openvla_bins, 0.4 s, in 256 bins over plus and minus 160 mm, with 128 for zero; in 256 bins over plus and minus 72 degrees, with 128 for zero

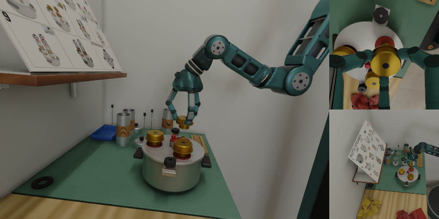R 66 28 570, -8 97 22, 94 15 -32, 48, tips 0 -29 152, 29 17 152, -29 17 152. Base. Camera 341, 7 -97 -22

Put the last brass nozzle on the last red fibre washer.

127 143 132 129 128 127 57 128 128 128 128 128 128 128 128 128 128 128 128
